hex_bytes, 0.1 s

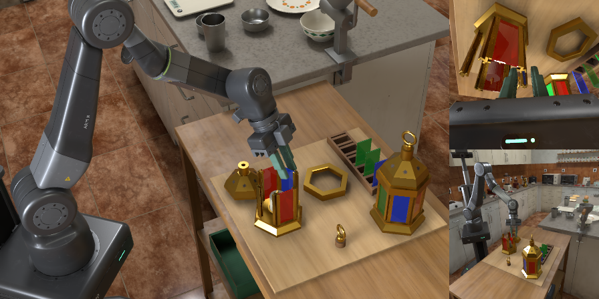R 65 1024 1053, 33 91 -26, 61 0 79, 22. Base. Camera 1976, -5 67 74, 100 8 0

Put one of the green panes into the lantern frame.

7D48077AB800800800CD9800800800
